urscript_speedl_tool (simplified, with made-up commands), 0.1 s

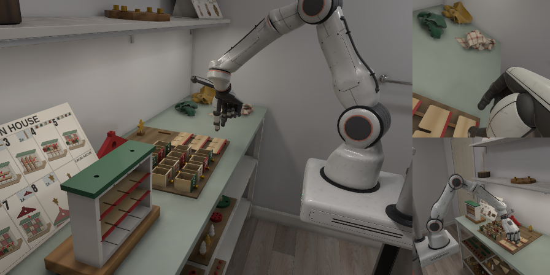R 96 473 1313, -4 100 2, 45 0 89, 23, tips 21 36 177, 22 98 178, 8 62 105, -14 57 93, -30 56 85. Base. Camera 1427, 3 38 92, 100 -7 0

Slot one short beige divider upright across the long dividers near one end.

speedl(in_tool([-0.010, -0.015, 0.098, -0.05, 0.11, 0.00]), a=5)
rq_move(213)
set_thumb([0.000, 0.000, 0.000])
set_index([0.000, 0.000, 0.000])
set_middle([0.000, 0.000, 0.000])
set_ring([0.000, 0.000, 0.000])
set_little([0.000, 0.000, 0.000])
set_base([0.000, 0.000, 0.00])
